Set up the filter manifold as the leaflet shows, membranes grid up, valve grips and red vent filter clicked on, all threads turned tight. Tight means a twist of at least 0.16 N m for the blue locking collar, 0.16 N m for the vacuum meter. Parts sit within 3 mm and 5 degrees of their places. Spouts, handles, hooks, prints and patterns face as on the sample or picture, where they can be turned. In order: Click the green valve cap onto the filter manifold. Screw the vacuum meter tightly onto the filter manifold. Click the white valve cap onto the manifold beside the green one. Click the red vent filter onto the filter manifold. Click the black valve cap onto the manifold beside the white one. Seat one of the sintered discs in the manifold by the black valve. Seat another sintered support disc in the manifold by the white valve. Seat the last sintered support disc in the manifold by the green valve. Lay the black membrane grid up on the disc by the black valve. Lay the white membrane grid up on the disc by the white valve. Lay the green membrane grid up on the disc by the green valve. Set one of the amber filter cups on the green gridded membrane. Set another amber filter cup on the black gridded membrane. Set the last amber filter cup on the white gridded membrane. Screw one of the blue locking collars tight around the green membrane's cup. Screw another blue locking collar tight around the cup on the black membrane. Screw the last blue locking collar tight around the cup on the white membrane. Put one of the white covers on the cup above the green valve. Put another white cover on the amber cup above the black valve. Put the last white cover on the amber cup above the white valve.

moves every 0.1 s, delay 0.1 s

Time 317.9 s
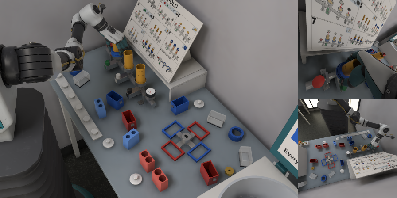C548 R464769575500600500598500482056t516511624i521583625m503583626r488575622l472576609e424720501

R500498498500454500500t499496500i500504500r500511500l500511500
R500499499500448500500i500502500m500501500
R500499499500446500500t499500500
R499499499500445500500t500501500i500499500
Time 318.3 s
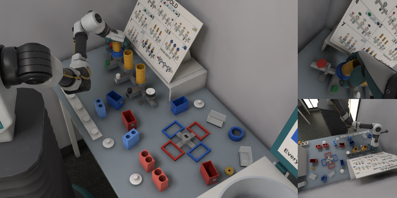C548 R464769575500600500588500548064t515507624i521587625m503586626r488586622l472588609e432734485

R499498499501444500500
R499498499501445500500
R499498499500446501500
R499498499500448501500
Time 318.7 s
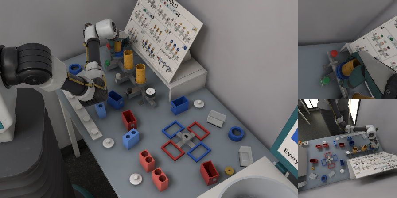C548 R464769575501600500527500596063t515508624i521586625m503586625r488586622l472588609e448736473

R500498499500451501500m501500500
R500498499500453501500
R500497500500454501500
R500498499500455501500
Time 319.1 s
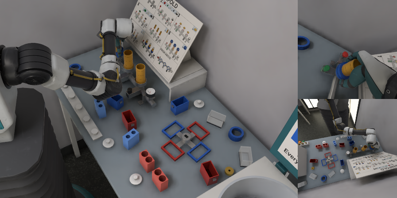C548 R464769575501600500459500591063t515508624i521586625m504586625r488586622l472588609e461728474

R499498499500458501500
R498498499500468501500
R498498499500479500500
R499498498500490500500
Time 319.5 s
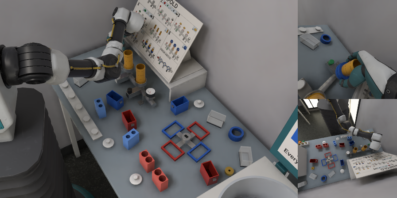C548 R464769575500600500418500557063t515508624i521586625m504586625r488586622l472588609e460719487

hold
R500498498500500500500
hold
hold
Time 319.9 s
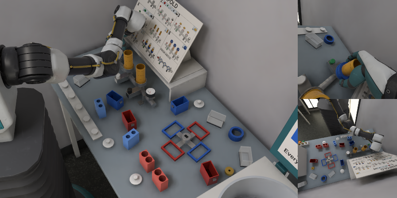C548 R464769575500600500415500553063t515508624i521586625m504586625r488586622l472588609e459717490

R498498499500501500500t500505500i500494500m500495500r500496500l500495500
R498498499500503500500
R499498498500506500500t500505500i500495500m500495500r500495500l500496500
R499498498500512500500t500499500i500495500m500495500r500495500l500496500
R500498498500525499500t500499500i499500500m500495500r500495500l500496500
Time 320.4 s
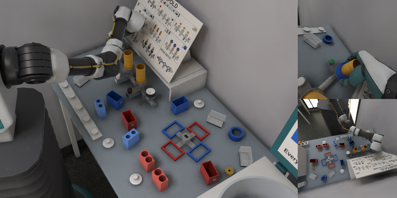C548 R464769575500600500418500557056t515510624i521581625m504581626r488582622l472583609e459718489

R500498498500537499500t501505500i499498500m500499500r500495500l500495500
R500498498501543500500t501513499i499495500m500498499
R500498498501545500500t501520498i500490499m500495498
R499498499500547500500i500489499m500493498
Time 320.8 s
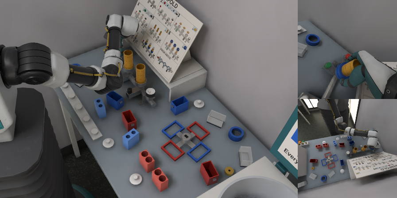C548 R464769575500600500451500587054t515511624i521581625m504581626r488577622l472578609e462726477

R499498500500549500500t501518497i499487498m500491498r500498500l500498500
R499498500500552500500t501517498
R499498499500554499500
R500498499500557499500t501518498
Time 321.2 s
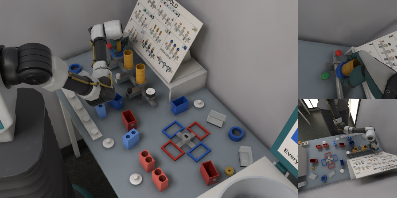C548 R464769575499600500519500598053t515513624i521580625m504581625r488575622l472576609e453735472

R500498499500559499500
R499498498500559500500
R499498498499558500500
R499498498499557499500
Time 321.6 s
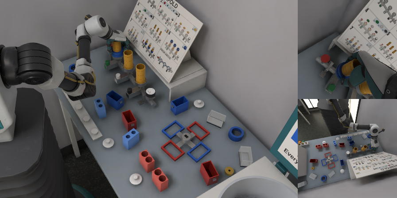C548 R464769575499600501584500554053t515513624i521580625m504580625r488574622l472576609e435736482

R499497498499551499500
R499497498499543500500
R499497498500537500500
R498497498500523499500
